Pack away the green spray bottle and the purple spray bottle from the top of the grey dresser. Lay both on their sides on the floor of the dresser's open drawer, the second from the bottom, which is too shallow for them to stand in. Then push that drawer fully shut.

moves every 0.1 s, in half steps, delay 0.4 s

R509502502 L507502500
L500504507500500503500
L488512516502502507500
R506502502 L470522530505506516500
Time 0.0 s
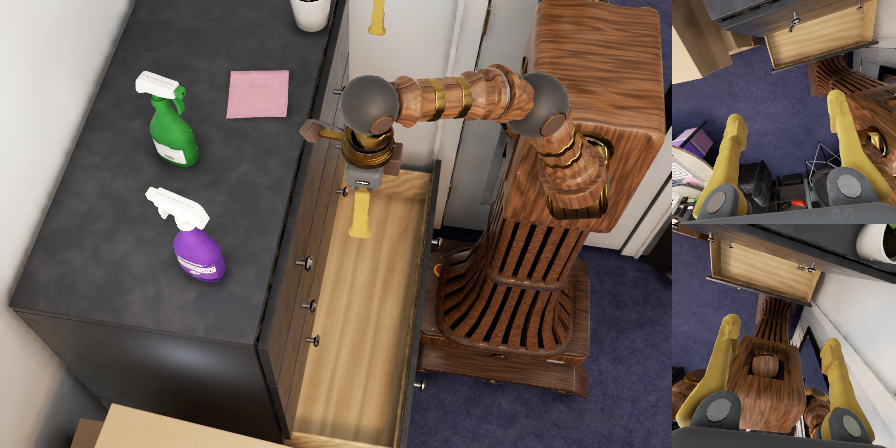C561 R518752496500600500517500599100e588722524 L509738386500600500517500599100e576716412

L450532545509508525500
L432542559513510533500
L418550571515512537500
L409554576516514542500
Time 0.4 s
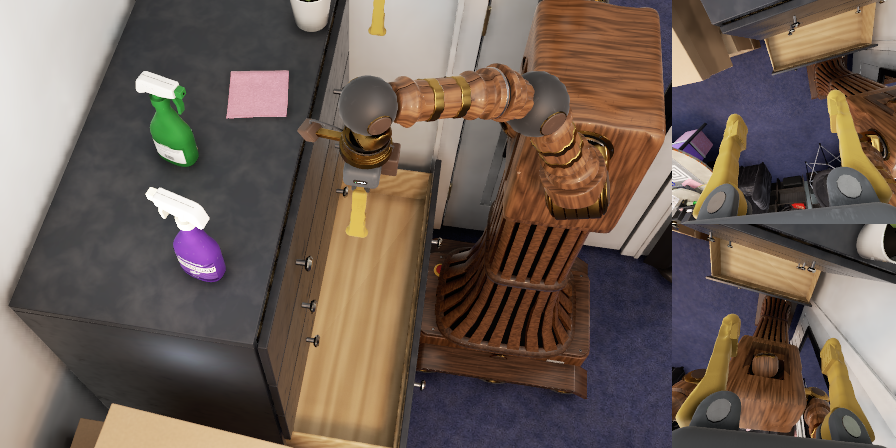C561 R518752496500600500517500599100e588722524 L507739388498600501517499598100e576716412

L405554581517514543500
L405554581516514545500
L405554581516514545500
L406554579516514545500
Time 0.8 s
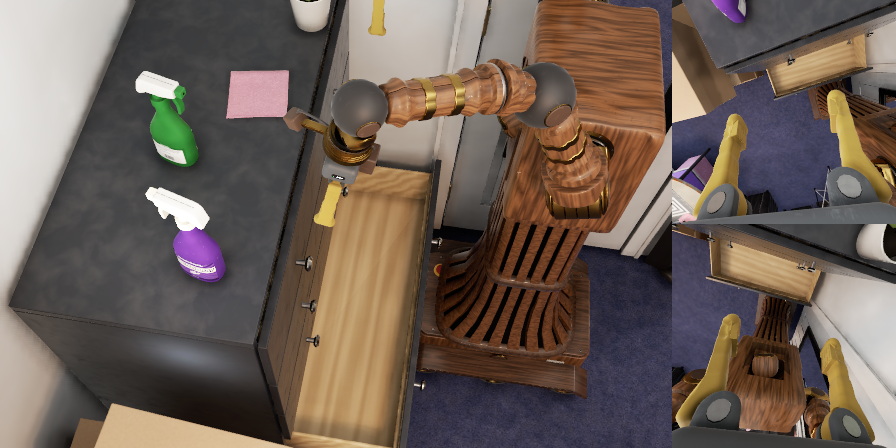C561 R518752496500600500517500599100e588722524 L496745396483598507523497597100e578715415

L406554579517514543500e436530498
L406554579517514543500e428536492
L406554579517514543500e419544483
L406554579517514546500e412554473
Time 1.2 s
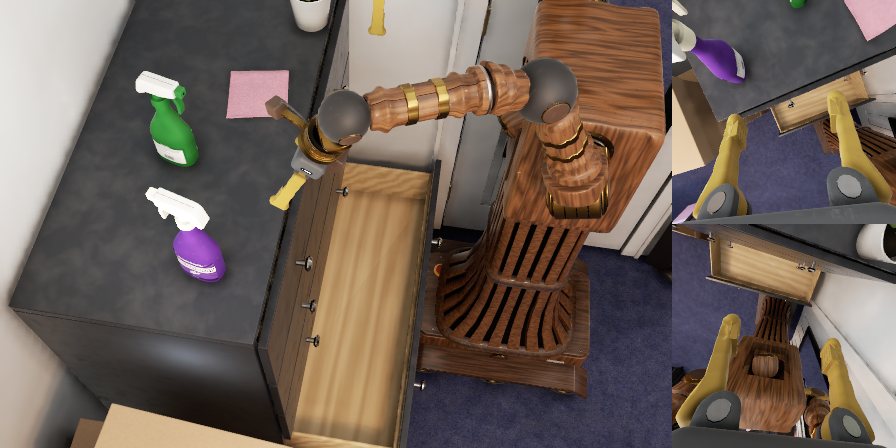C561 R518752496500600500517500599100e588722524 L477756411458589520534495594100e579714417

L407554578517514546500e402564463
L414550573516514542500
L422544566515512537500
L438534551512510530500
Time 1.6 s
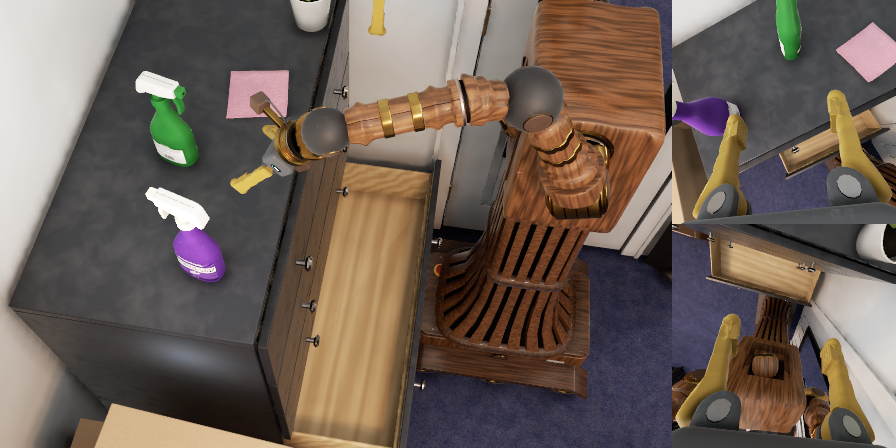C561 R518752496500600500517500599100e588722524 L462765423442576531542495591100e574717415

L458524536510506523500
L477514517508504516500
hold
L500500500502500504500
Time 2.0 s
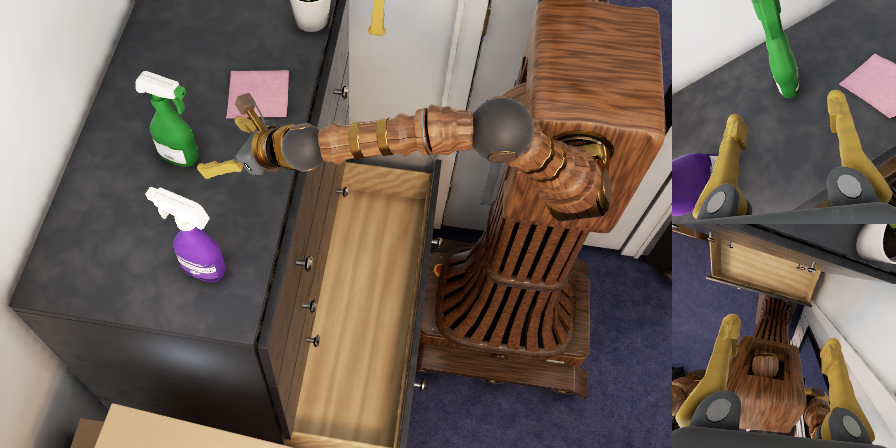C561 R518752496500600500517500599100e588722524 L445775438429555543551498586100e564724407

hold
hold
hold
hold
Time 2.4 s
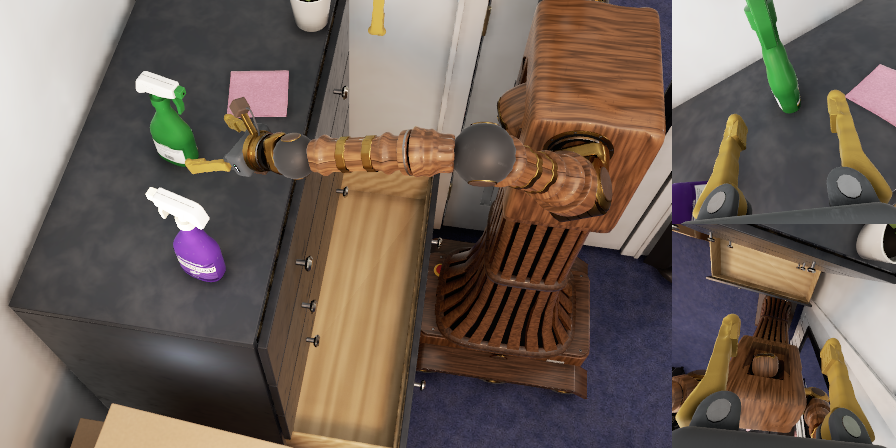C561 R518752496500600500517500599100e588722524 L440777441425547547553500585100e558731401

L505500496
L508498496
hold
hold
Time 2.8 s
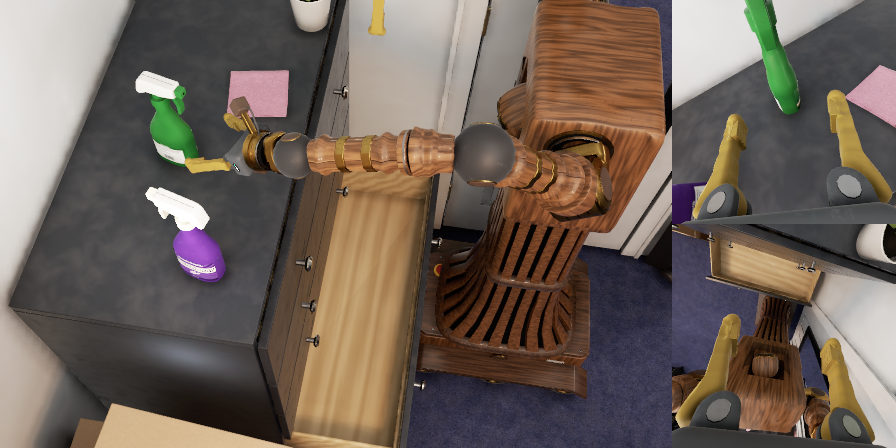C561 R518752496500600500517500599100e588722524 L440777442425547547553500585100e558731401

hold
L504500498
L495504506500496500500
L482512514499492502500
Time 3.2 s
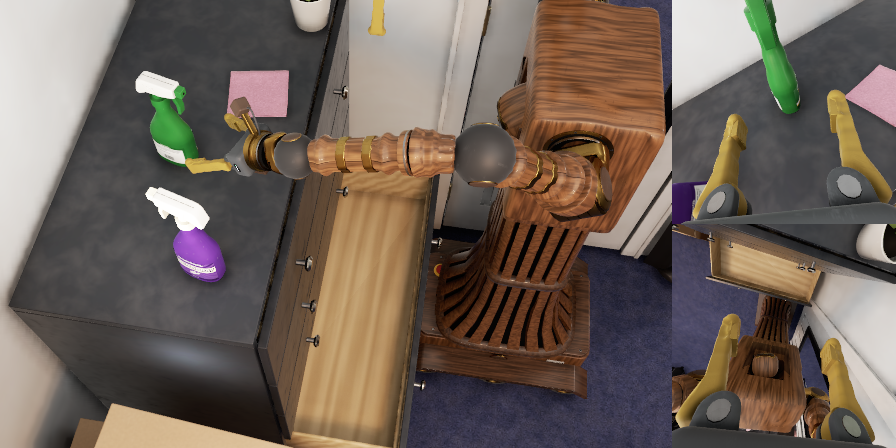C561 R518752496500600500517500599100e588722524 L440777441425547547553500585100e558731401

L464524528499488502500
L449534537500486500500
L437540540500488500500
L435542538
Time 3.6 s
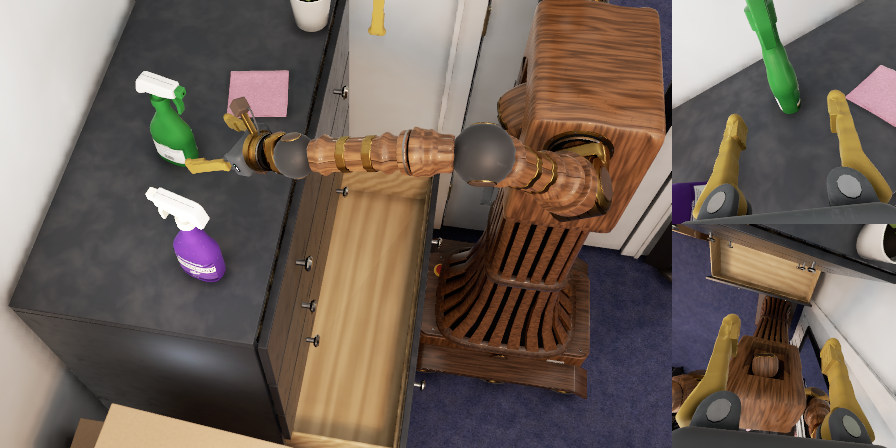C561 R518752496500600500517500599100e588722524 L439777442425547546552500585100e558731401

L442540533
L452534526
L468526518
L484516511
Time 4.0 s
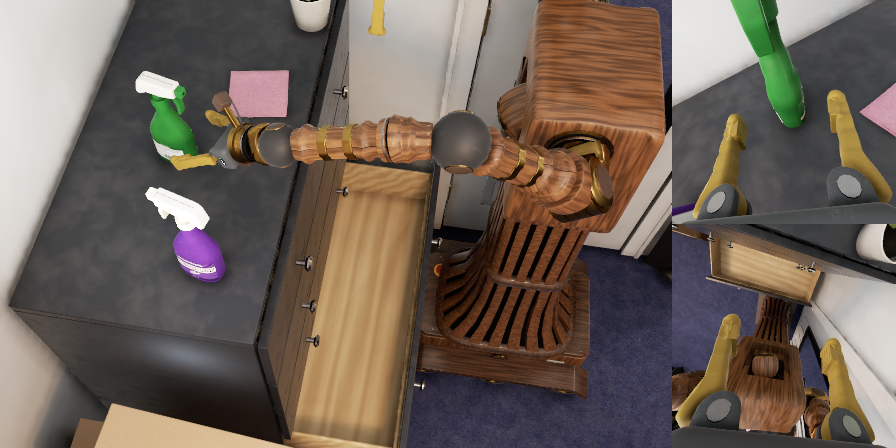C561 R518752496500600500517500599100e588722524 L429783448422547541546500589100e551735410

L496508502
hold
hold
L509500495500498500460
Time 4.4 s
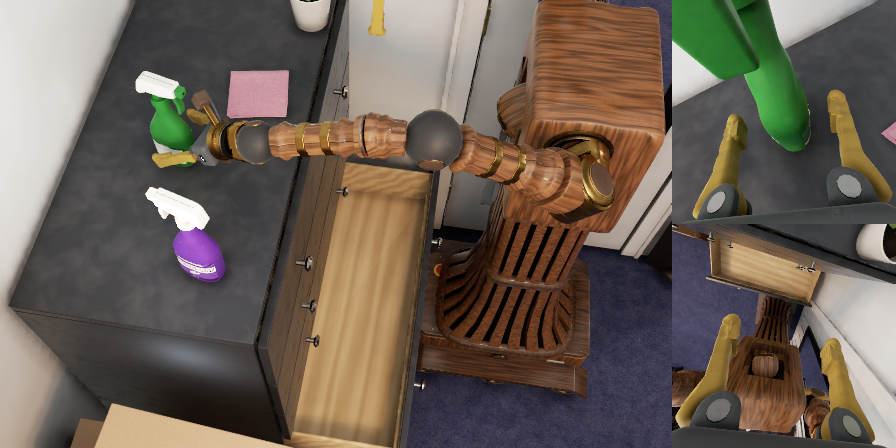C561 R518752496500600500517500599100e588722524 L420789453422547540546500589100e542745419

L510500493500498500460
L510500493500498500460
L509500492502498501464
hold
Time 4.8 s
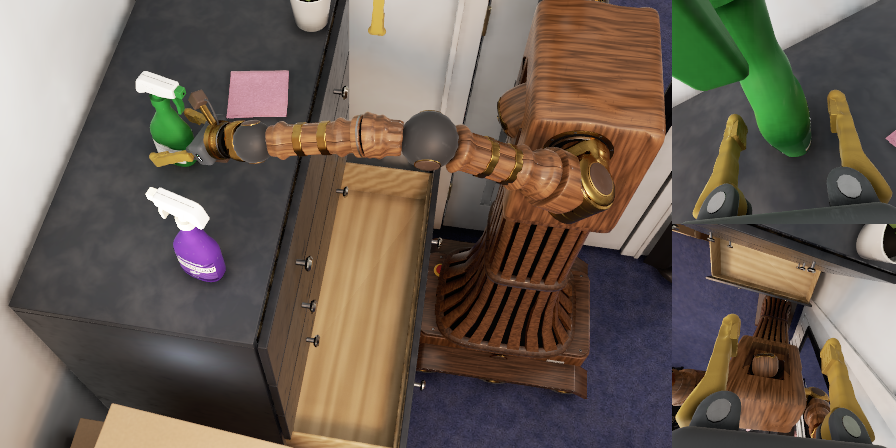C561 R518752496500600500517500599100e588722524 L419790454422547540546500589100e541747420

hold
hold
L509500495500498500493
hold
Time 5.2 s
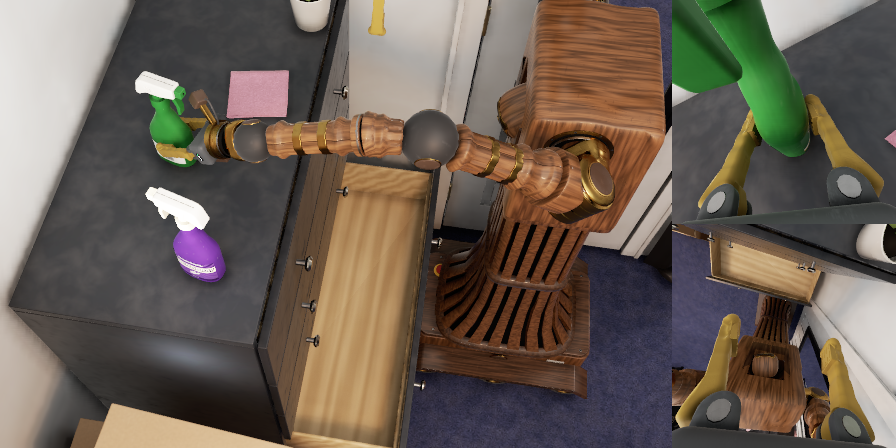C561 R518752496500600500517500599100e588722524 L419790454422547540546500589050e541747420

hold
hold
hold
hold
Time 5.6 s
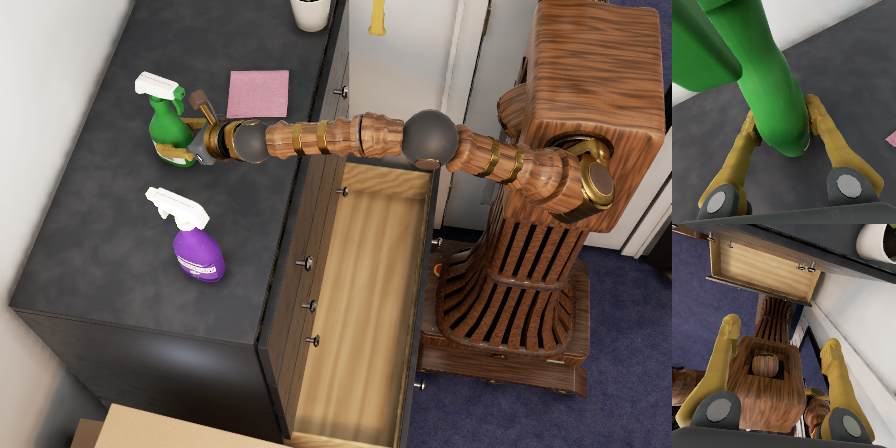C561 R518752496500600500517500599100e588722524 L419790454421547540545500589050e541747420

L512490491502500501500
L517478491
L526460490503502500500
L539448492502502497500
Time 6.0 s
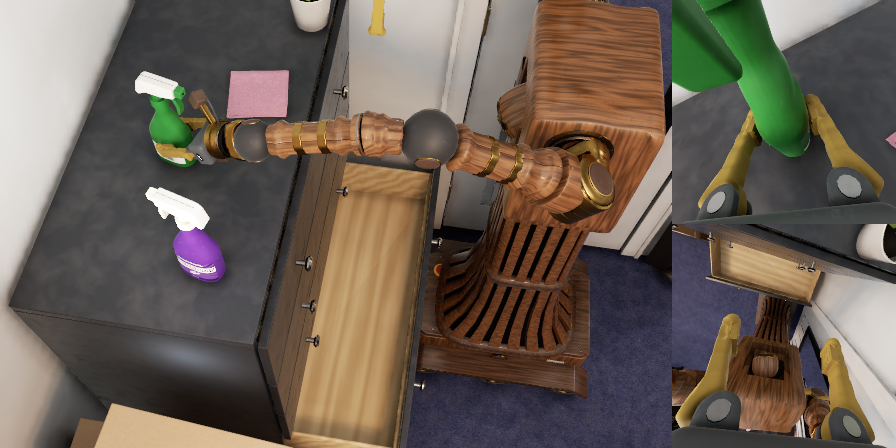C561 R518752496500600500517500599100e588722524 L419790454421547539545500589050e541747421

L561444496505506491500
L583446503509508485500
L608454510513512477500
L626462516515516471500e537460501
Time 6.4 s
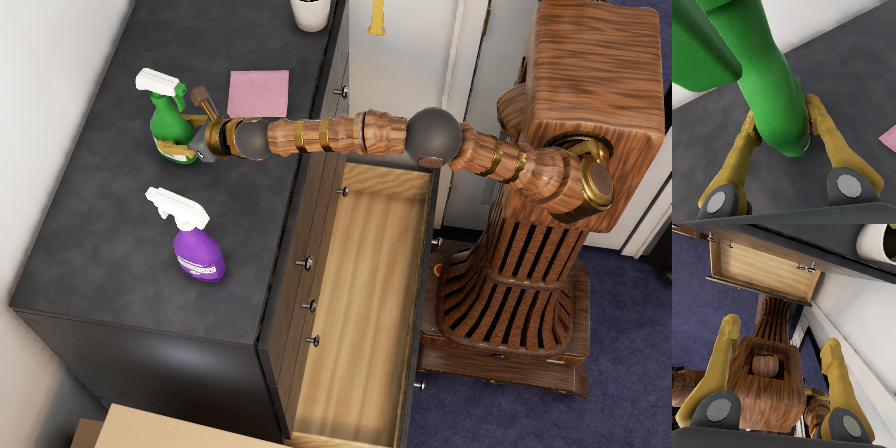C561 R518752496500600500517500599100e588722524 L420786454422547541546499589050e542745420

L637466519516518467500
L643470521517518465500
L644472523517518465500
L644476523515518464500
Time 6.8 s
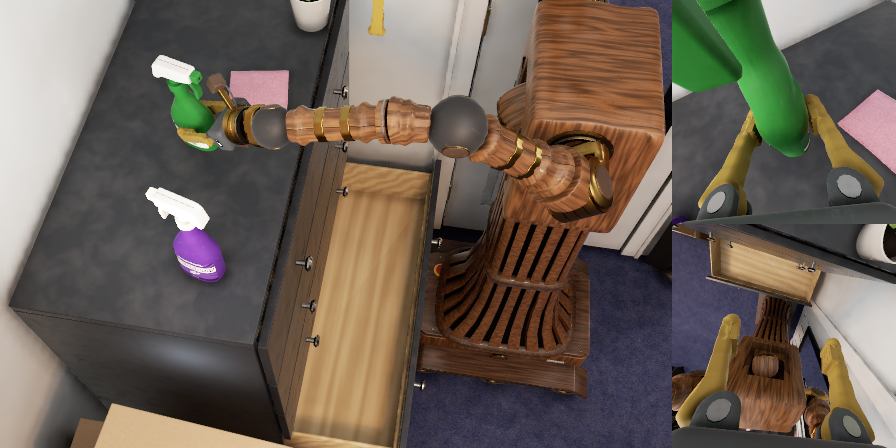C561 R518752496501600500517500599100e588722524 L431778455427551546549492587050e550734417

L641486523514518465500
L637502525512516464500
L632526528508512463500e513492510
L627546532505510464500e503494520
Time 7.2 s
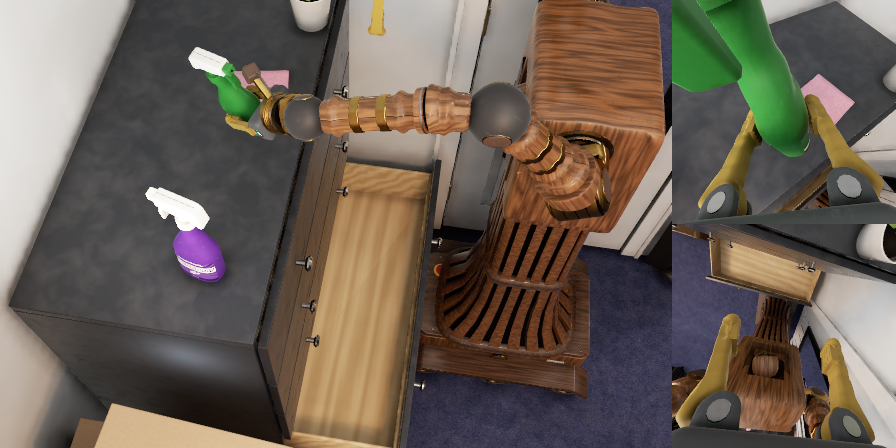C561 R518752496501600500517500599100e588722524 L457773459445559559555472579050e564723413

L623562534501508463500
L620572537501506463500
L619576536501506463500
L617578535501506463500
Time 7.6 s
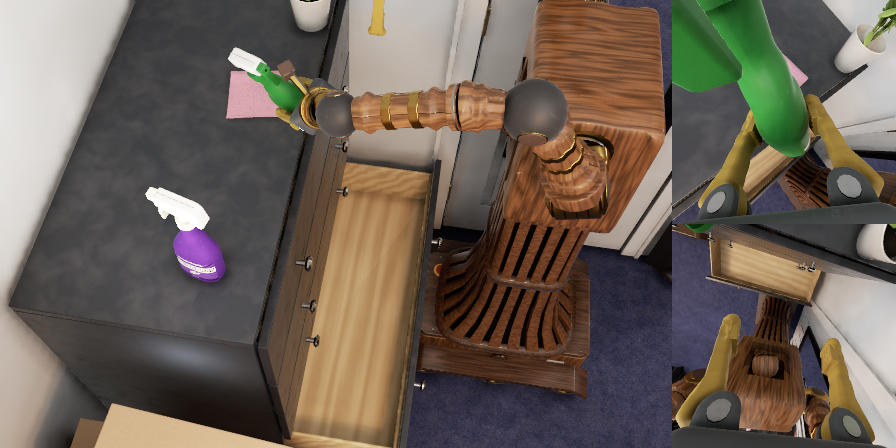C561 R518752496501600500517500599100e588722524 L480774463463564567553456572050e575717410

L618578533500506464500
L620578534498504463500e465512529
L616578533500504464500e458514531
L611580533500502464500e448520531
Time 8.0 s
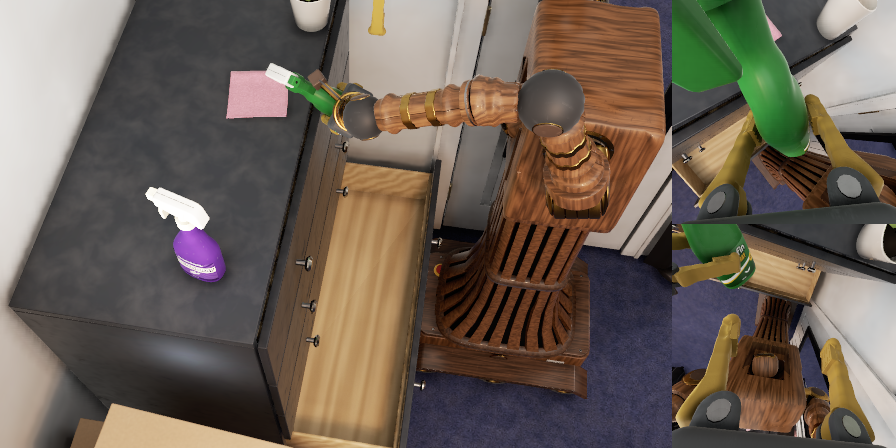C561 R518752496500600500517500599100e588722524 L499787470480570569545444570050e581714411

L595588528498498466500
L579598523498494466500
L555612514494486468500
L535622510493480470500
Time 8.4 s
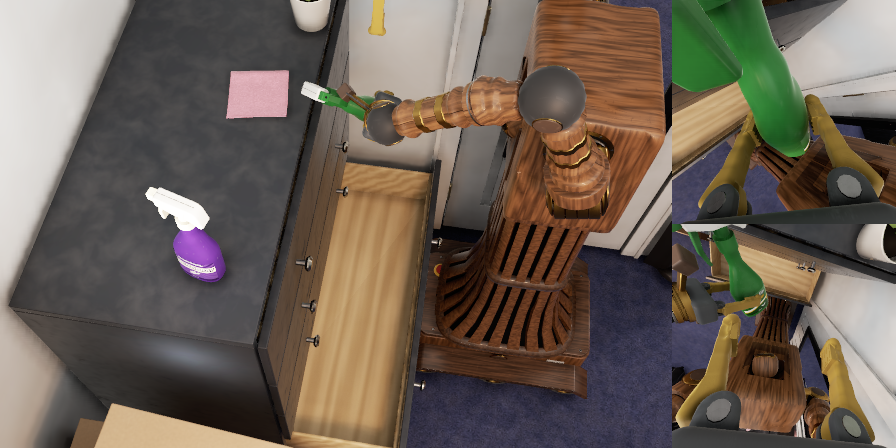C561 R518752496500600500517500599100e588722524 L519801476497573569534436569050e581714413

L522630504492476471500e378580527
L518634503492474471500e376594526
L514636501492474471500e381606524
L513636503492472471500e389616523
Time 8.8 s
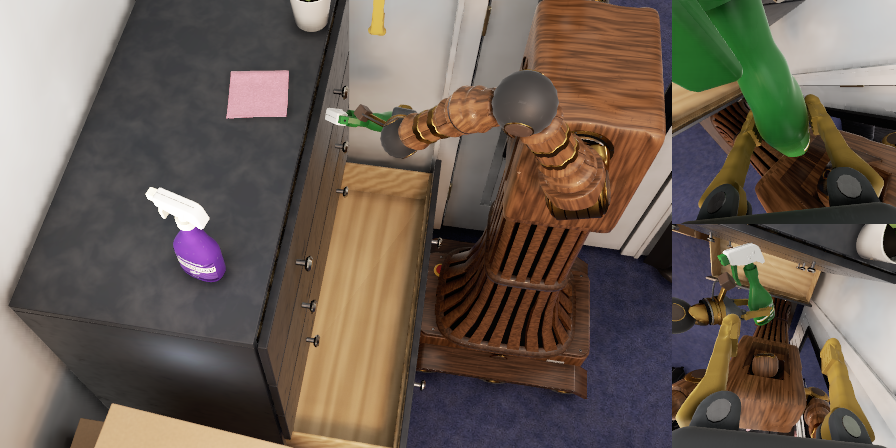C561 R518752496500600500517500599100e588722524 L531818480509573568517432571050e572718414

L513638503489472471500
L513638503491472473500
L513638503491472473500
L510638500492470474500
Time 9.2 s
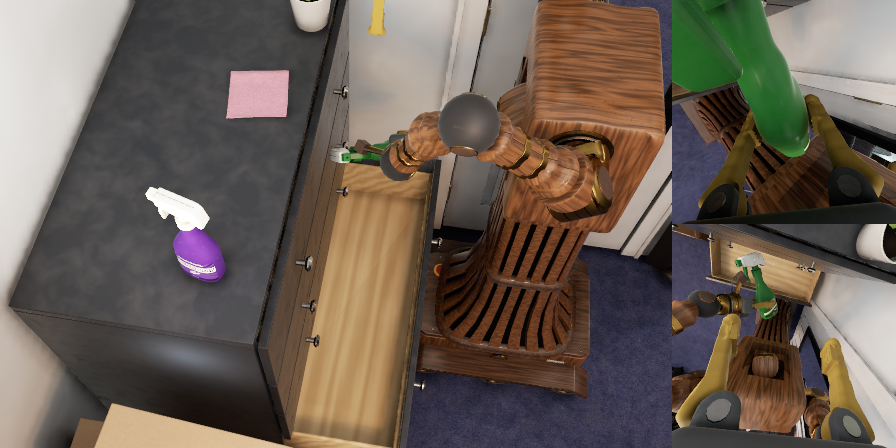C561 R518752496500600500517500599100e588722524 L533842481512574566494434575050e554731415

L502638497493468477500e445638523
L494636495493466482500e457638520
L483634492493466487500
L476632492492464491500
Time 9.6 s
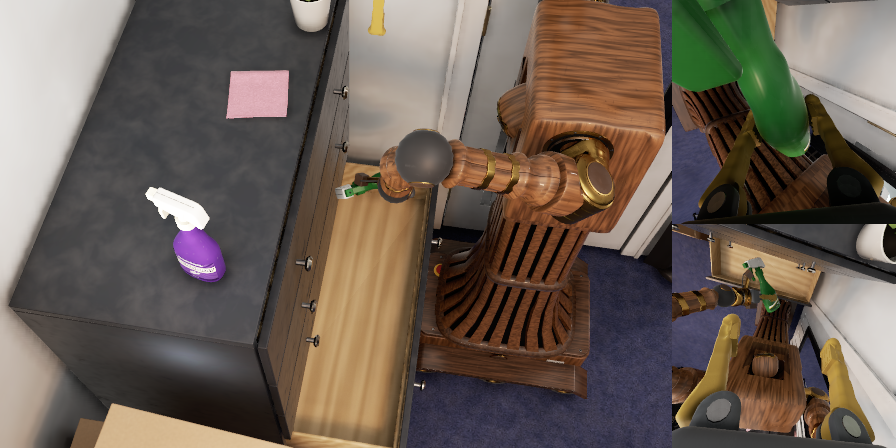C561 R518752496500600500517500599100e588722524 L534866481515576564471442576050e539752414

L472630491492462494500e490630513
L470628490494460495500e497624523
L470626487492460497500e504618531
L470622490492462497500
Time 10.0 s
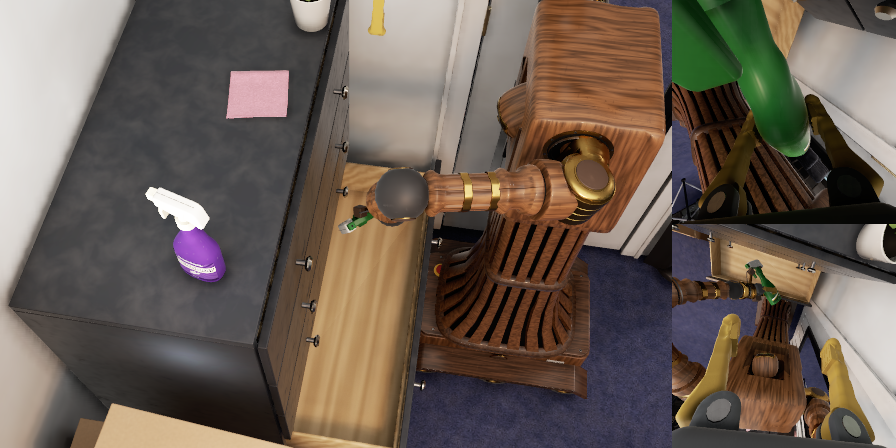C561 R518752496500600500517500599100e588722524 L532889481512577563450450571050e531776412

L472612491494464498500
L476596492494468498500
L482570494496476499500
L490544497497484500500
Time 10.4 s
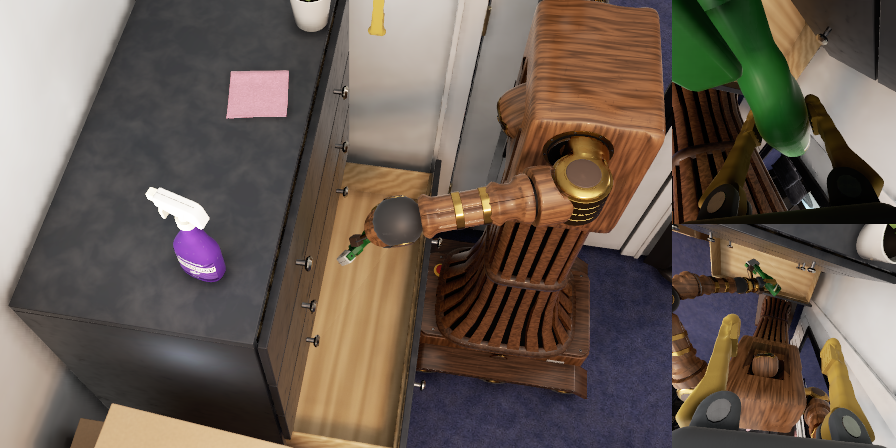C561 R518752496500600500517500599100e588722524 L525913479502579561433456559050e530797412

L500520500499490502500
L507504500
L510494500499498502500
hold
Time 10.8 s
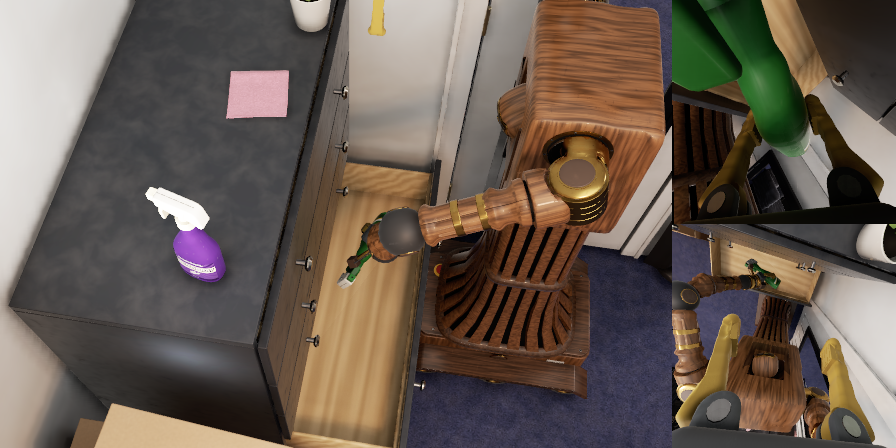C561 R518752496500600500517500599100e588722524 L520930477494581558422460548050e533813415

hold
hold
R509504502 L516494502
R509512502e457538497 L516502502e500512520
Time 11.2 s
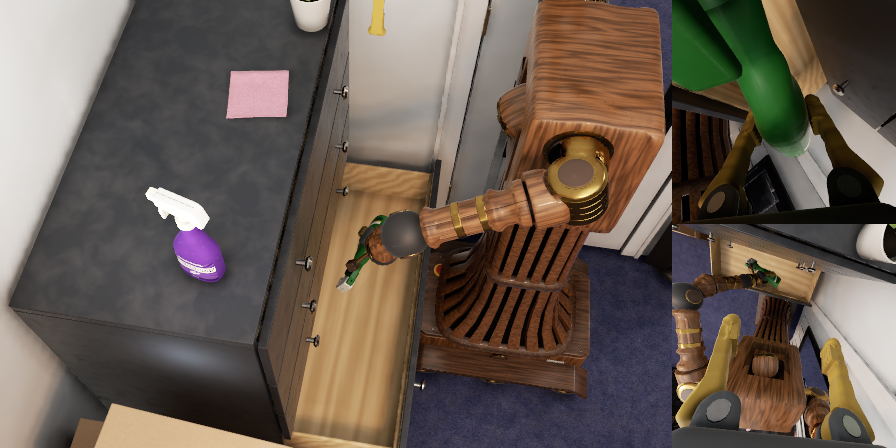C561 R518752496500600500517500599100e588722524 L518932477493581558421460546050e534817416

R509522502e457550497 L516514502e499524517
R509536502e455566496 L516526499e499536517
R507548500e457576497 L513538500e499548517
R507560500e458578498 L513548500e503558520
R508564503e460576500 L514552501e504562521
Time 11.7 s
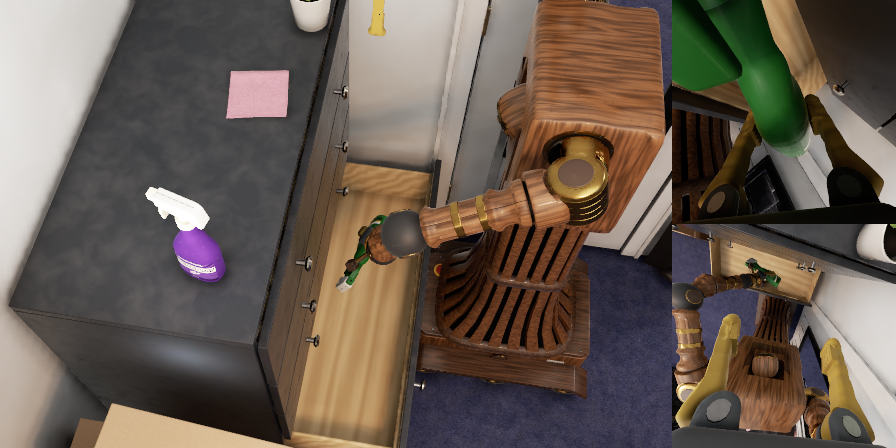C561 R518752496500600500517500599100e588722524 L518933477493581558421460546050e534817416

R508558503e461578498 L514550501e501558521
R508554503e460580497 L513546500e500554520
R507552500e458582496 L513544500e498552519
R507554500e457582497 L513544500e498554519
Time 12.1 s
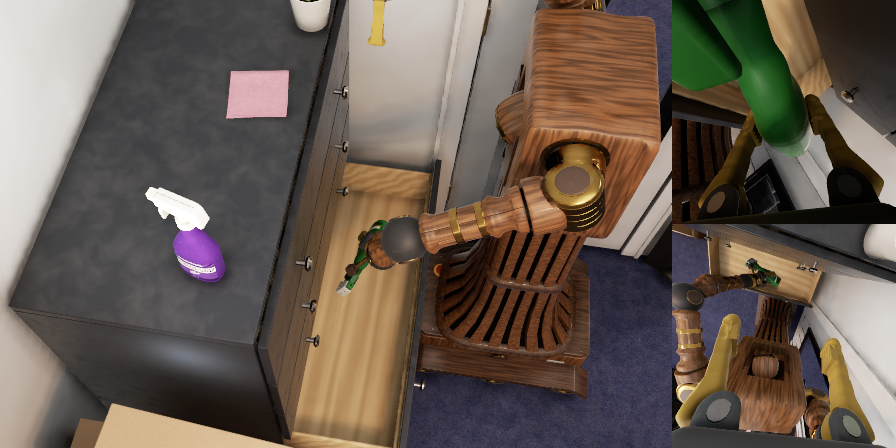C561 R518760496500600500517500599100e588728524 L518940477493581558421460546050e534824416

R507552500e457582497 L513542500e499552517
R507552500e458580498 L513544500e498552519
R506550502e458580496 L513542500e498552519
R506550502e458580496 L513542500e498550519
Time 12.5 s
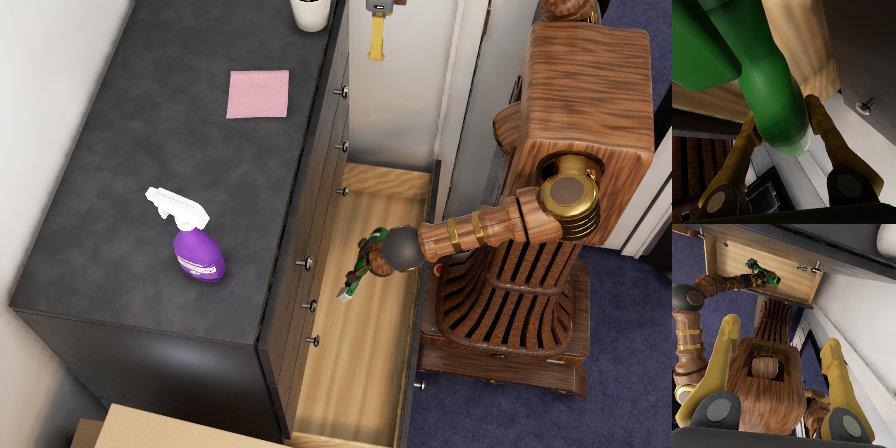C561 R518768496500600500517500599100e589737525 L519949477493581558421460546050e535834417

R507552500e460578497 L513542500e498552519
R507550500e460578497 L513542500e499550517
R507548500e460578497 L513540500e499548517
R506548502e460578497 L513540500e498548519
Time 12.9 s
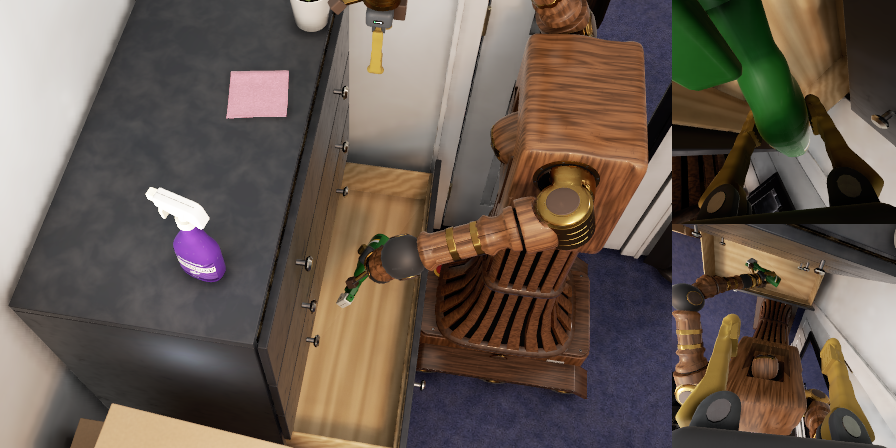C561 R518778496500600500517500599100e588746525 L518958477493581558421460546050e535843417

R507550500e460578497 L513540500e498550519
R506550502e460578497 L513540500e499550517
R507550500e461576498 L511542499e499550517
R506548502e461576498 L511542499e499550517
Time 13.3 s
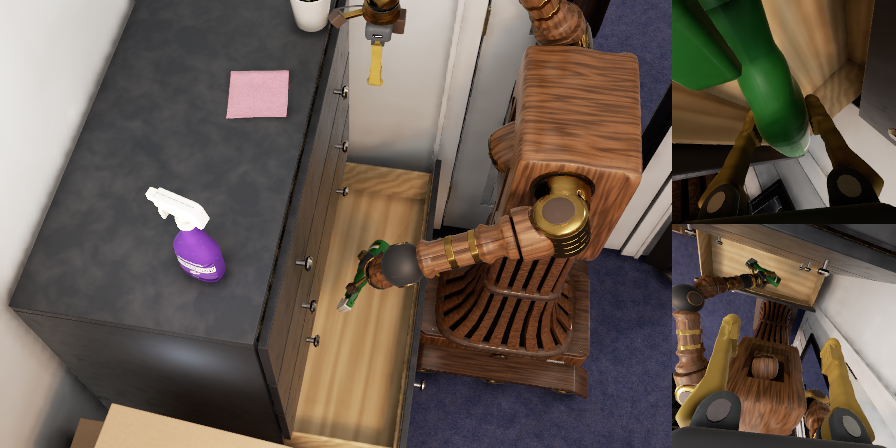C561 R518787496500600500517500599100e588754524 L519967477493581558421460546050e535852417

R507548500e461576498 L513540500e499550517
R506548502e461576498 L513540500e499548517
R507544500e460578497 L513534500e498544516
R506534502e455580493 L510526500e496536512
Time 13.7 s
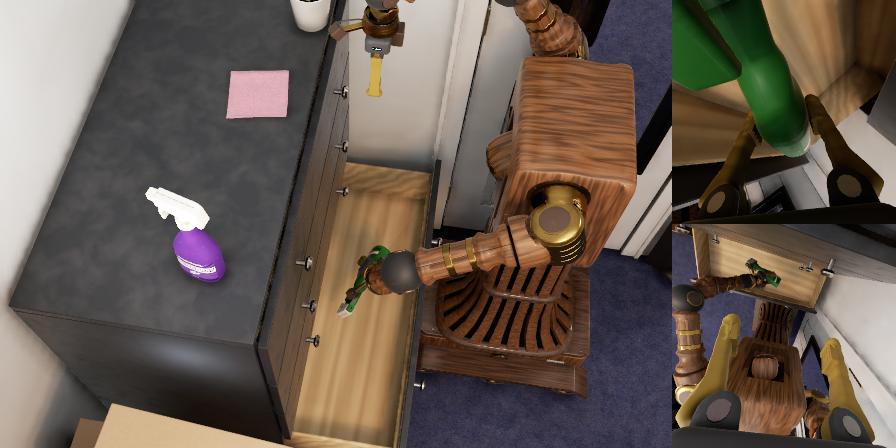C561 R518795496500600500517500599100e588763524 L519975477493581558421460546050e535860416

R507520500e456566494 L510514500e496526512
R509510502e459548494 Le496514515
hold
hold
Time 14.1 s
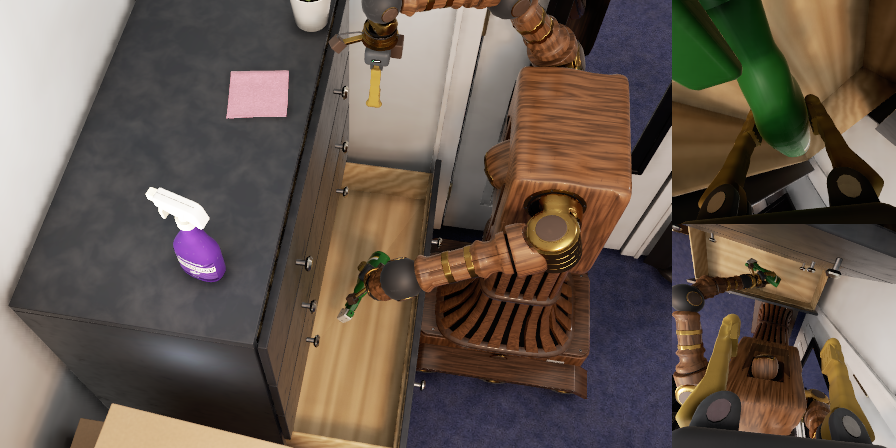C561 R518802496500600500517500599100e588771524 L519982477493581558421460546050e535868416

L514494501
hold
R506502502
L513496500
